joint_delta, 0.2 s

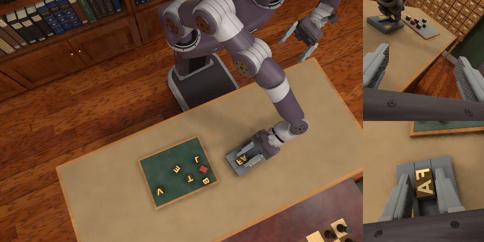R joints -19 47 51 30 128 -75 130, 554 -200 45, 8 -77 -63, -100 -8 -3, 34. L joints 46 -6 85 91 -115 -89 -152, 299 144 152, 36 -93 -8, -87 -36 33, 94. Torso joints 655. Base. Camera 546 -451 959, -24 12 -96, 48 88 -1

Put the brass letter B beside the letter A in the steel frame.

R500476506511501495494506 B500500500
